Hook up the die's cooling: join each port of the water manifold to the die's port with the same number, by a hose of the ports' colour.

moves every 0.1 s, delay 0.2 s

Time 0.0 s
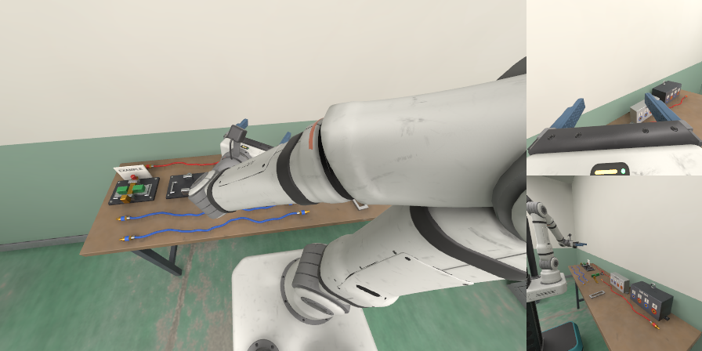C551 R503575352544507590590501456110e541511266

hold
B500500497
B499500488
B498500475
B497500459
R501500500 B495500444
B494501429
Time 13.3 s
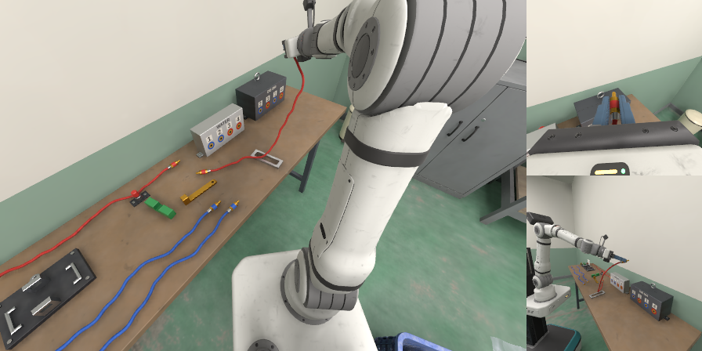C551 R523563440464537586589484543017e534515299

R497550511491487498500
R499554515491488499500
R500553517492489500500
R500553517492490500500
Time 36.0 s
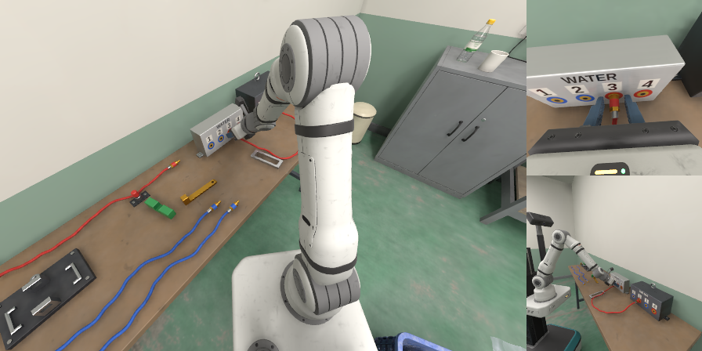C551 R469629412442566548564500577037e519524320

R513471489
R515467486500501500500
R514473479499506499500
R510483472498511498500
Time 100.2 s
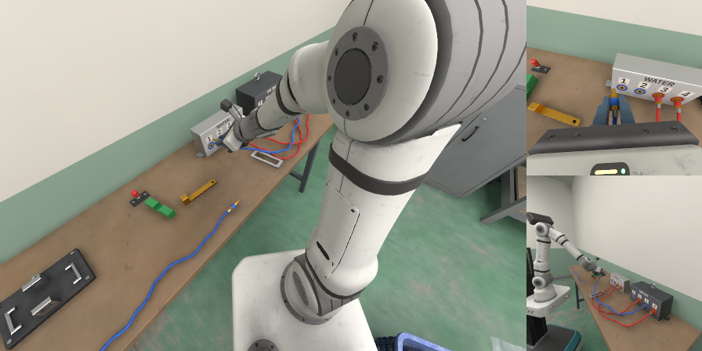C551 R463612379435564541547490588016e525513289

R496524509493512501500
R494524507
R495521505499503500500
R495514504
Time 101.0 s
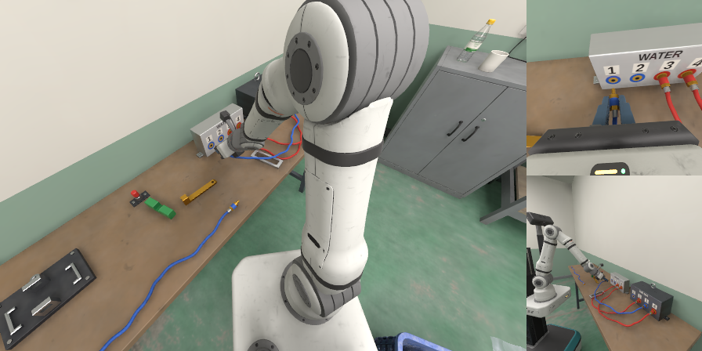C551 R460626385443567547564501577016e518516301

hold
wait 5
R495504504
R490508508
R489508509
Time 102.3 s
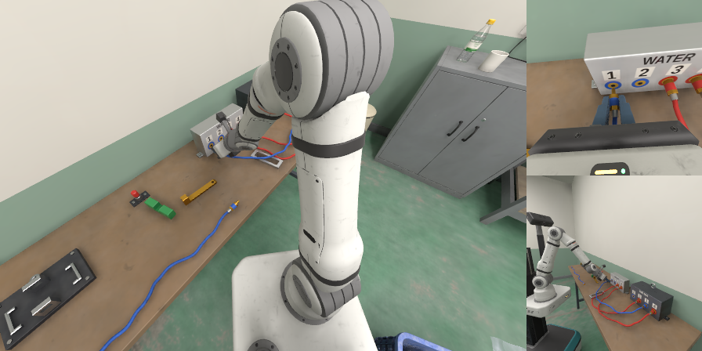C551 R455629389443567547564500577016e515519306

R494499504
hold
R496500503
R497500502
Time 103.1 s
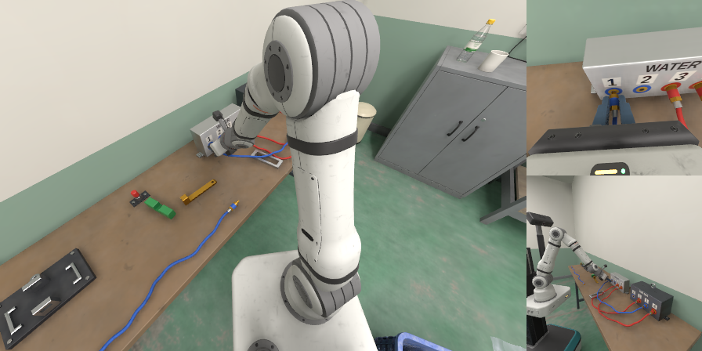C551 R453629391443567547564500577016e514519307

R490501508
R488501509
R488501509501500501500
hold
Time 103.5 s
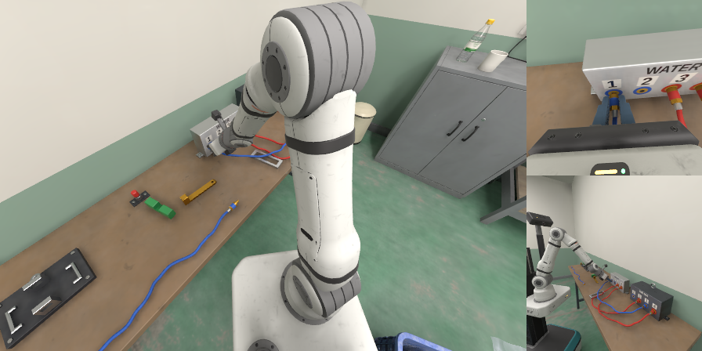C551 R452629392444568547564500577016e512520308

hold
R496500503
R500500500
R501500499
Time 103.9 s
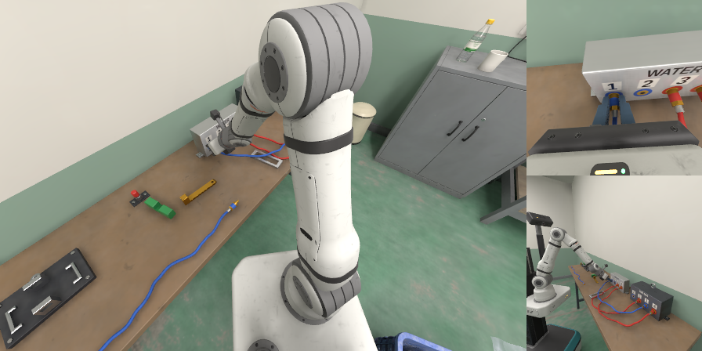C551 R452629392444568547564500577016e513520308

hold
hold
R501500499500500500520
hold
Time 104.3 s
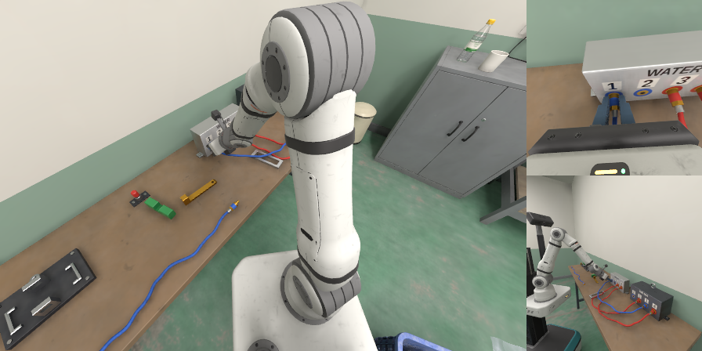C551 R452629391443567547564500577016e513520307

R500500500
hold
hold
hold
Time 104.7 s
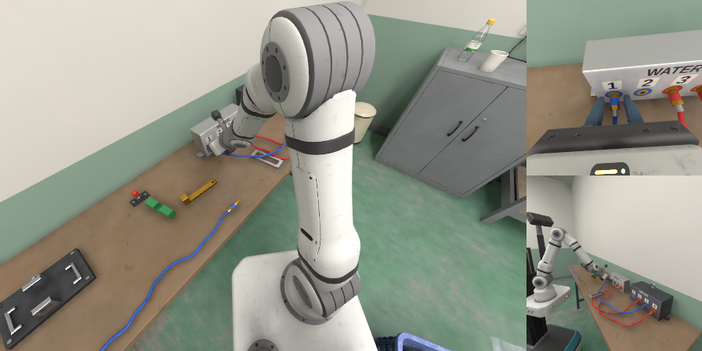C551 R452629392443567547564500577036e513520308

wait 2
R504491497
R508482493
R512474490
R513472489
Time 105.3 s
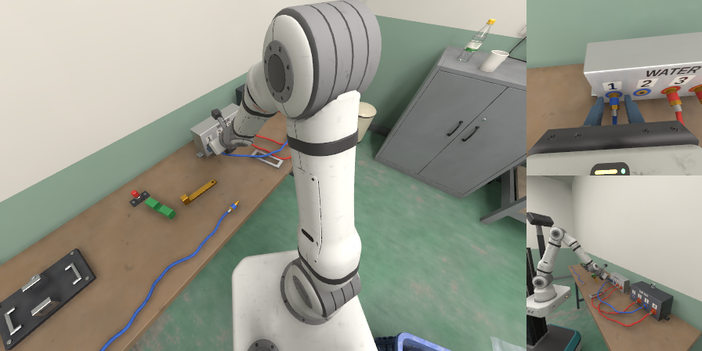C551 R453626390443567547564500577036e515518304

R513474487499503500500
R511479483498507500500
R507488481496511501500
R504496480495514501500
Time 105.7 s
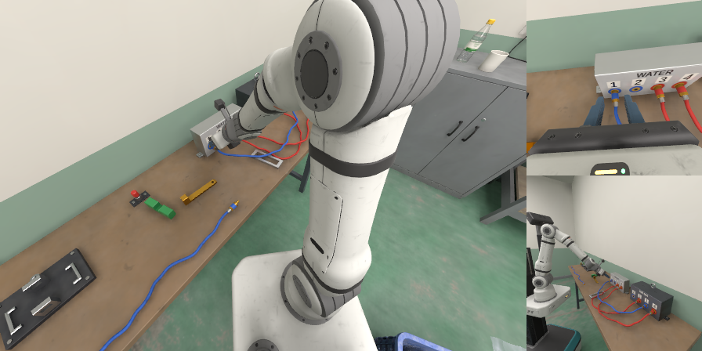C551 R459615384445568549568501574036e522514292

R502499480495515501500
R502499479496516501500
R503499477495516501500
R504500476495516501500
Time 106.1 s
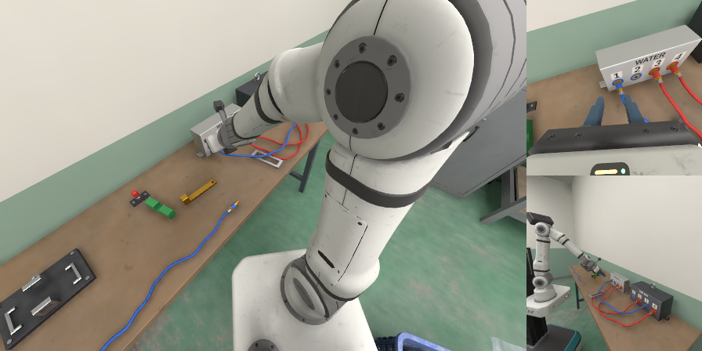C551 R460613376456570556582507557036e524512282

R504500475495517502500
R503501474496517502500
R503501473496517502500
R503501473496518502500
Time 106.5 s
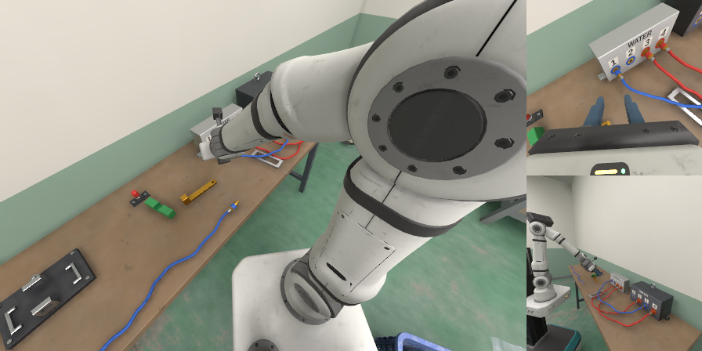C551 R461613365469573560593512534036e528511275

R504502472496518501500
R504502472496518501500
R504502471496518501500
R504503471497518500500
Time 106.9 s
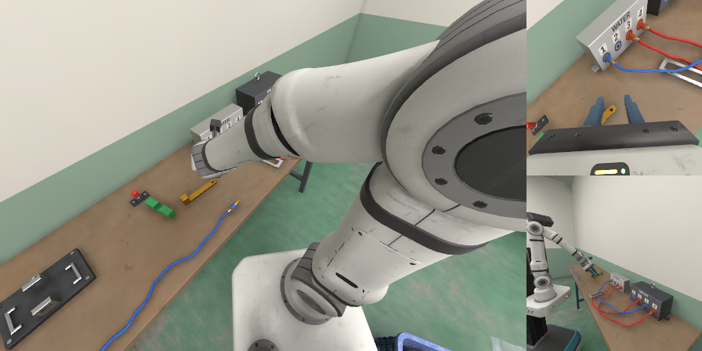C551 R463613352486576563599516504036e531511272

R504504471498518499500
R504505471498518498500
R505506471499518497500
R505507472499517496500
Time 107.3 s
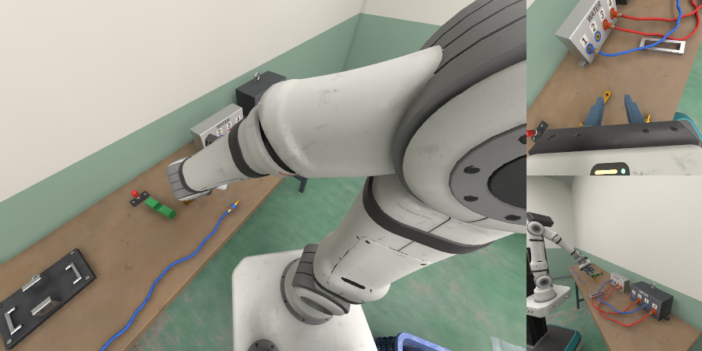C551 R464615341501578563597514480036e530511272

R505508472500517494500
R505509473502517493500
R504509474503516492500
R505509475504515491500
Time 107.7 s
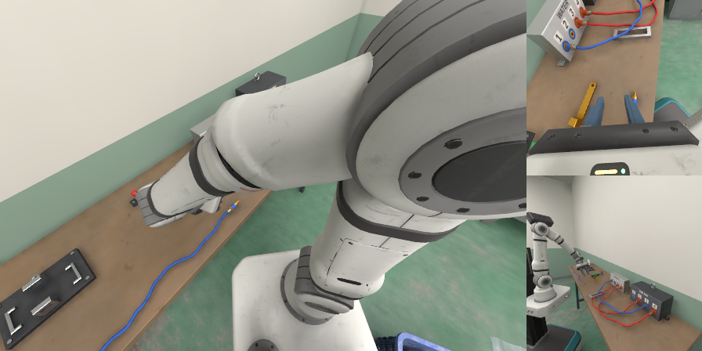C551 R466618328523576561590508456036e520512274

R505508479504513492500
R504508484504510493500
R503510491502506495500
R502511496501504497500
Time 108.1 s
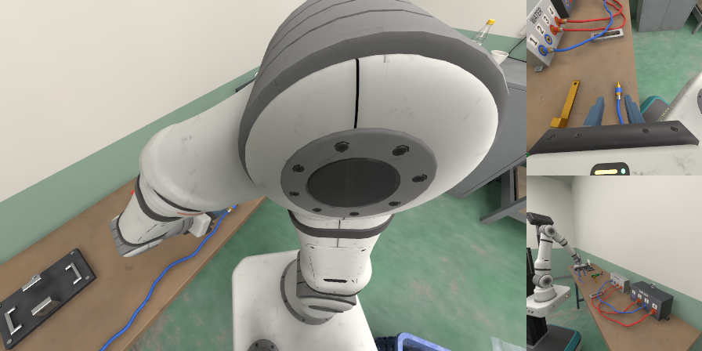C551 R468622319545567559579501439036e507514275

R502508499
R501503500
hold
hold
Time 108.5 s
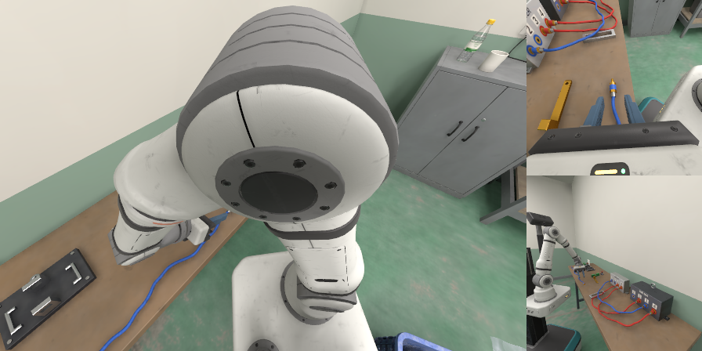C551 R468625318547566558578500437036e502516275

hold
R505504509500499500500
R511510518501498500500
R514513522
R514513521500499500500
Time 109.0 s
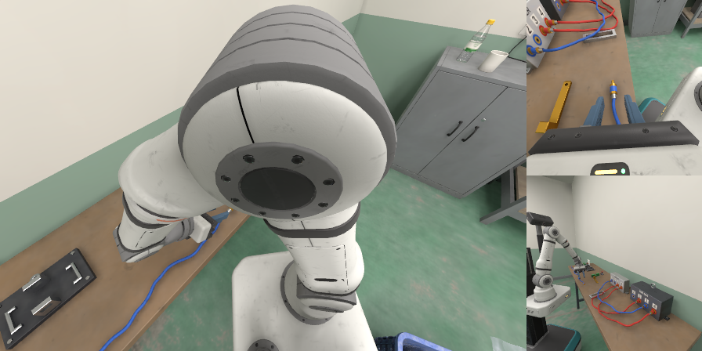C551 R471627322546566559579500438036e502516276

R511512517
R507511511500499500497
R503510505
R503510503
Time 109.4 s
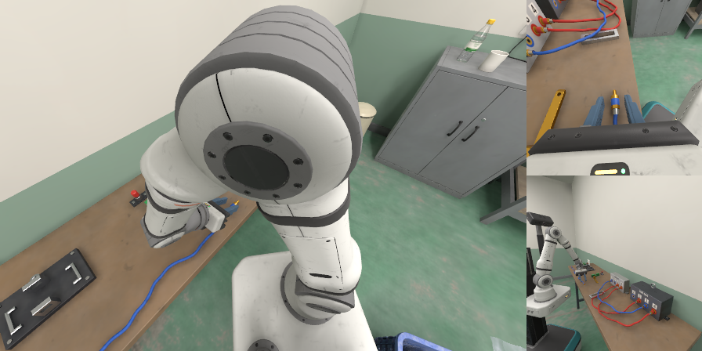C551 R475632329546566560580500439033e500516279

R502510503500500501500
R501509502
R500506501
hold
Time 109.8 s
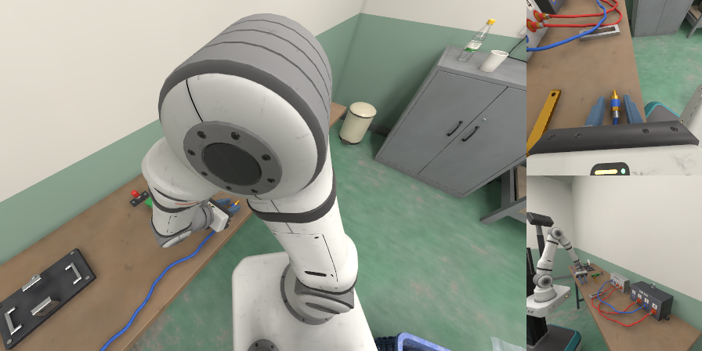C551 R476636330545566560580500439033e497518281

hold
R500500500500500500466
hold
hold
hold
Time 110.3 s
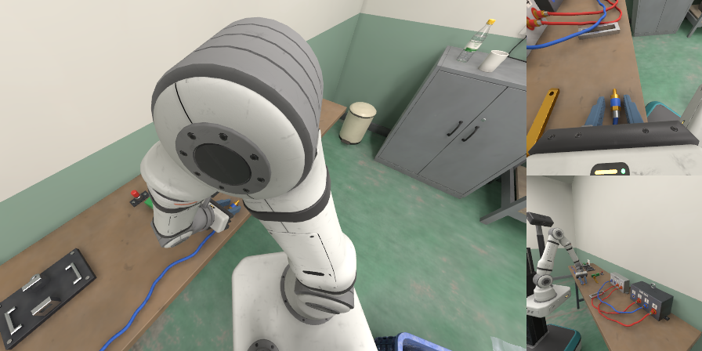C551 R476637330545566560580500439026e497518281

hold
hold
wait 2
R500485502
R500471505500501502500
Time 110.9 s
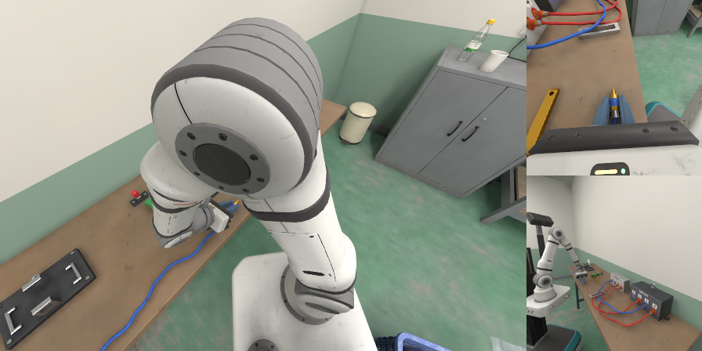C551 R476637330545566560580500439017e497518281

R500466519500502507500
R499469535501503511500
R498472546503503514500
R498475550504503514500
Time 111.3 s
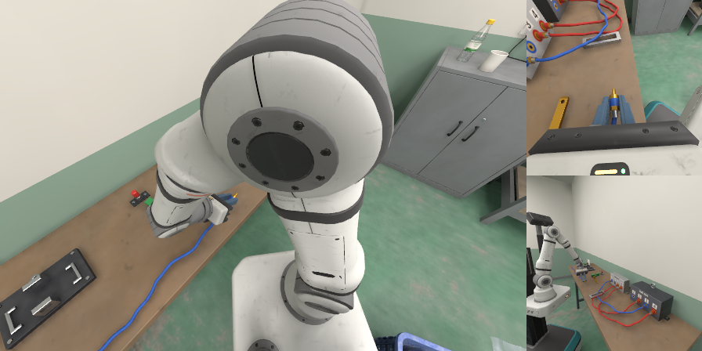C551 R476624338541570559578507437017e510514280

R498476552505501513500
R499476553505499512500
R502474552506497511500
R504474552507495509500
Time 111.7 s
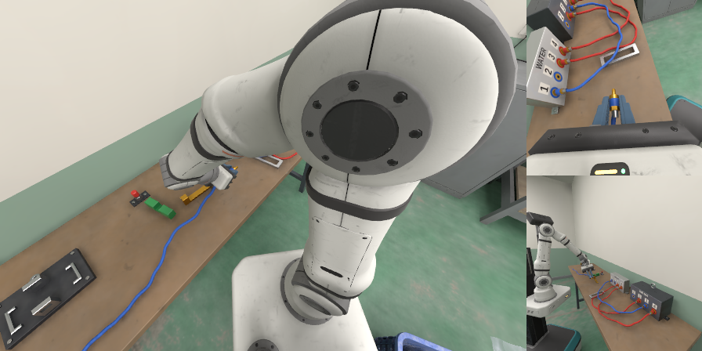C551 R476615357530573561573524436017e519512280

R507474552507492506500
R509474551507490504500
R513473550508488502500
R516472549509487500500
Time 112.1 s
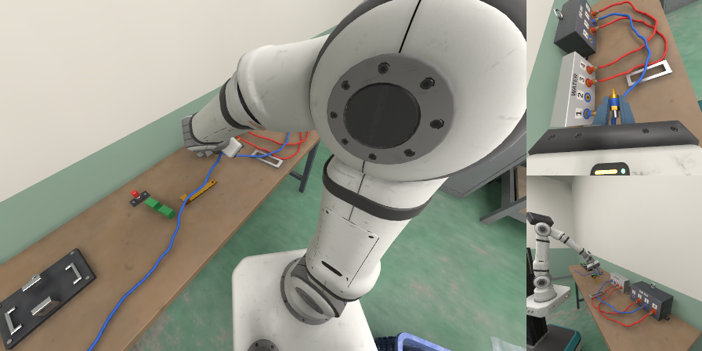C551 R479604380516570570575537445017e523512281

R518472547509485498500
R520473545509484496500
R522474542508484494500
R524476538508484493500
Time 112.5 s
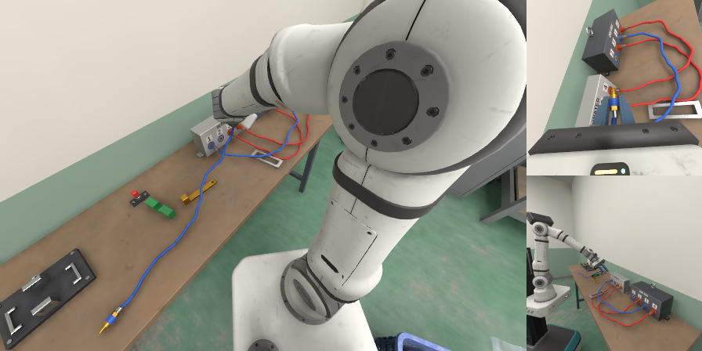C551 R487593400501561579584542466017e526512282

R524478534508484492500
R523480532508485490500
R521484530507485490500
R519488528506485490500
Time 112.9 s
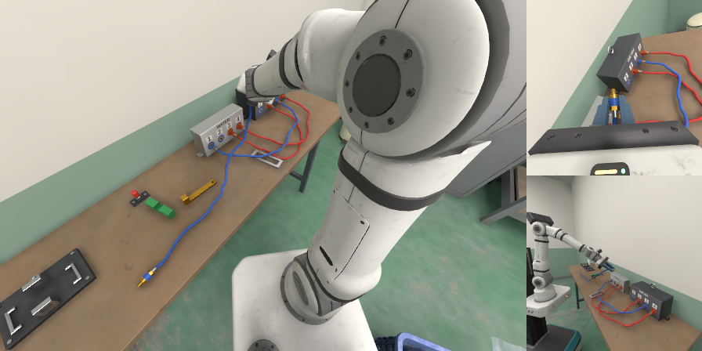C551 R497583416488553584593535492017e528512285

R518492525505485490500
R517497524504485490500
R515502523503485490500
R514506521503484490500
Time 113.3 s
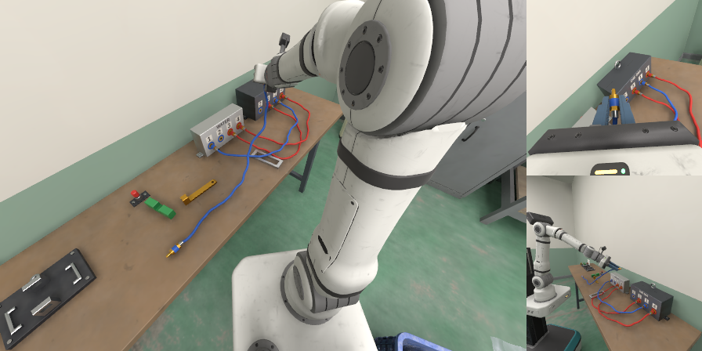C551 R506579427476549584597520516017e530513293

R511512519502484490500
R510517517500484491500
R508524515499483491500
R507529514498483492500
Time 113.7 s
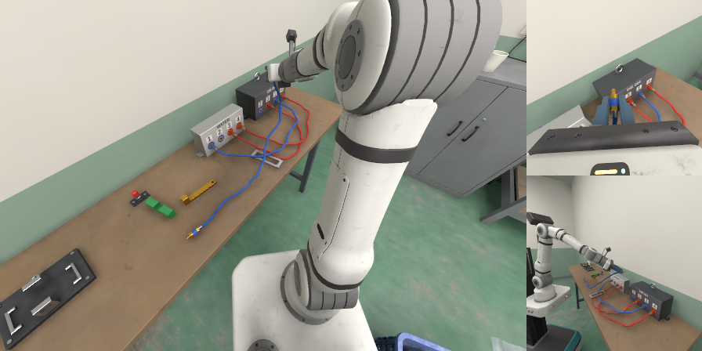C551 R511583436464551578592505539017e532517305

R504536512497483493500
R501542509496483494500
R499547506495483495500
R498550505494484496500
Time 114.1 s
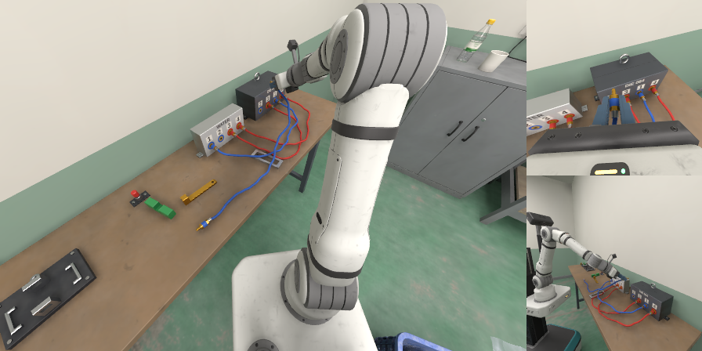C551 R514597441452559565579498561017e535524320

R497546505495488497500
R495538505496492498500
R494530504
R494525504
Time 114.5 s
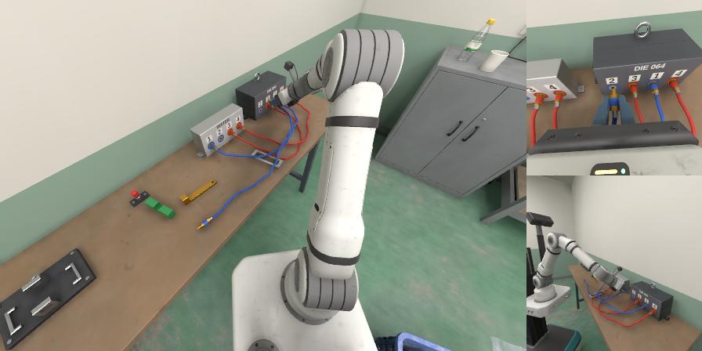C551 R513617443443565550565499576017e538533333

R494517504
R495509504
R497503502
hold
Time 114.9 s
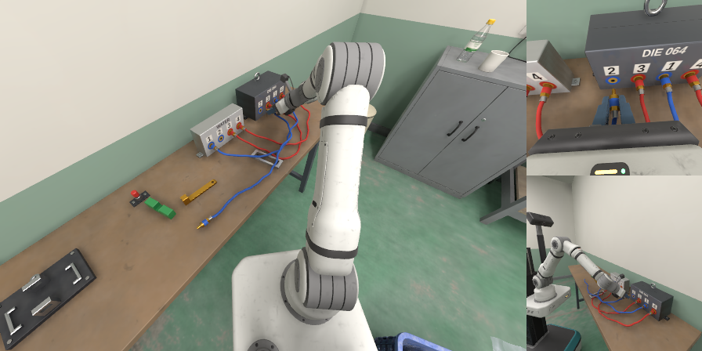C551 R510626445442566548564500577017e537537338

hold
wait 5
R500500500500499500500
hold
hold
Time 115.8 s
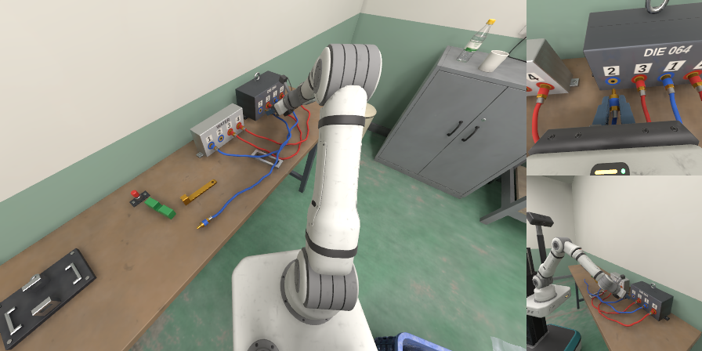C551 R510627445442566548564500577017e537537339

hold
R495504504
R490508507
R488508508
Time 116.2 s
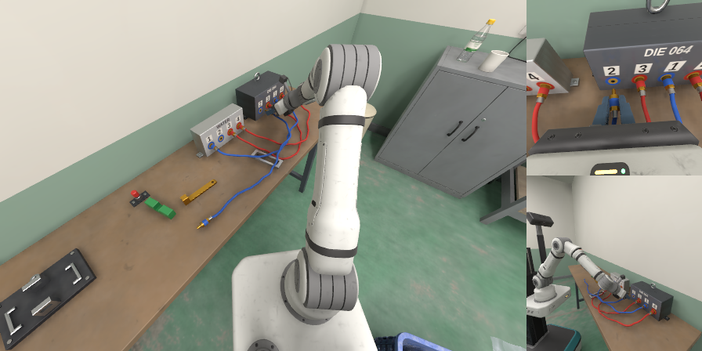C551 R510627446442566547563500578017e536538339

R491504506
R493501505
R493500505
R494499505
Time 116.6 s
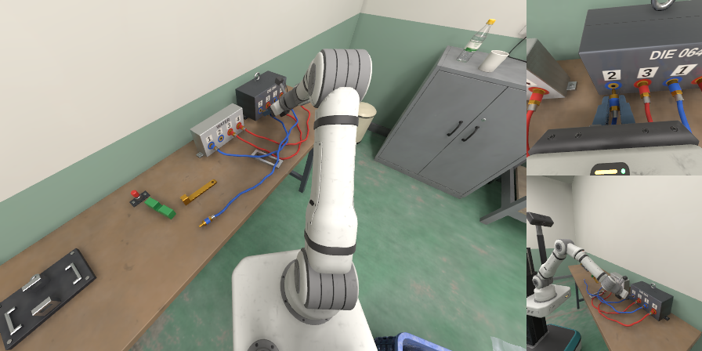C551 R506630449442566547563500578017e535541342

R494499504
R495500503
hold
hold
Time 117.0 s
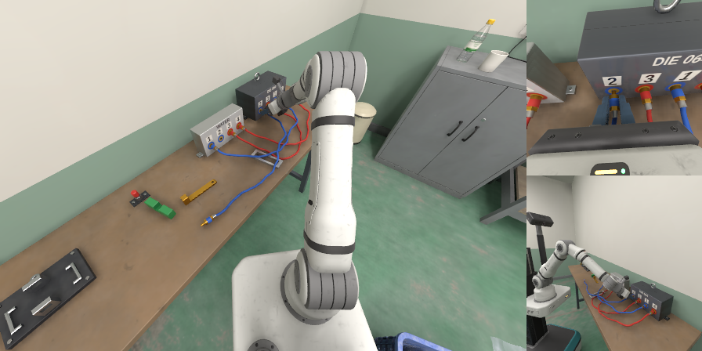C551 R503630450442567547563500578017e533541343

R498500501
hold
R495500503
R492501505
R490501507
R488501508
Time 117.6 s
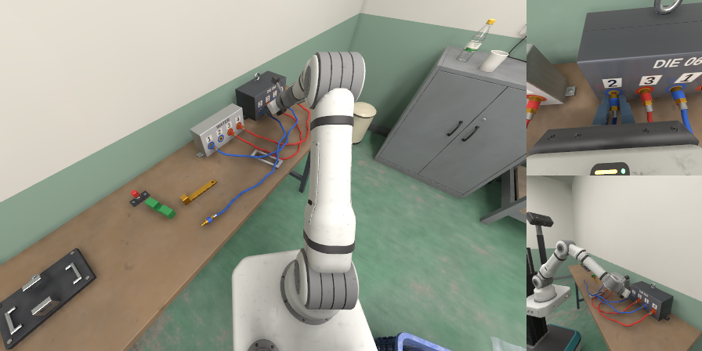C551 R503630451442567547563500578017e533542344

hold
R491501506
hold
hold
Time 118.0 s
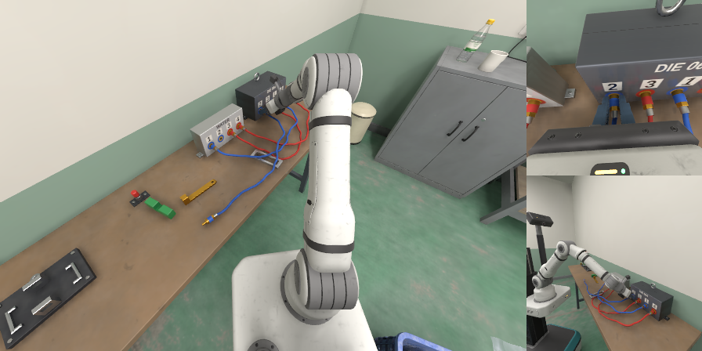C551 R502630452443567547563500578017e532542345

R497501502
R501500499
hold
hold
R501500499500500500520
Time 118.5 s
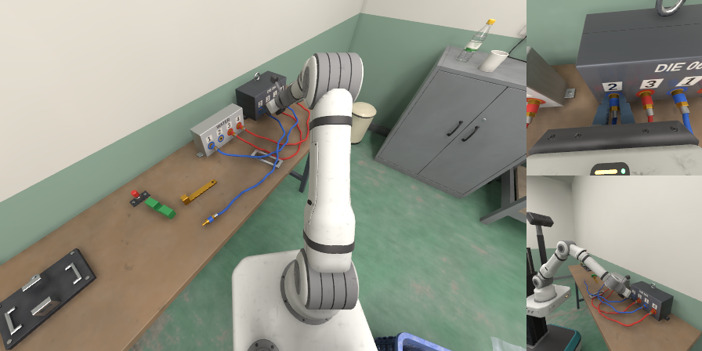C551 R502630451442567547563500578017e533542343

hold
hold
R500499500
hold
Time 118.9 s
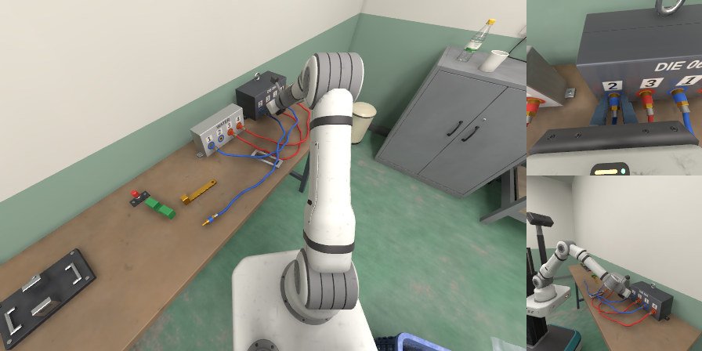C551 R502630451442566547563500578032e533542343

hold
hold
R505489496
R510477492500499500500
R514465484
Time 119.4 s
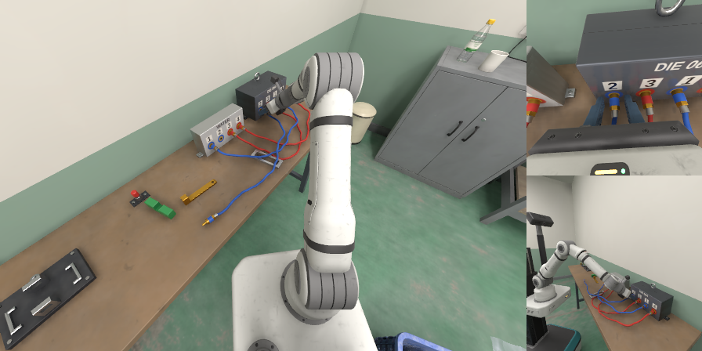C551 R502630451442567547563500578037e534541342

R514463476500497500500
R503473463499493498500
R490488451499488496500
R483496446499486496500
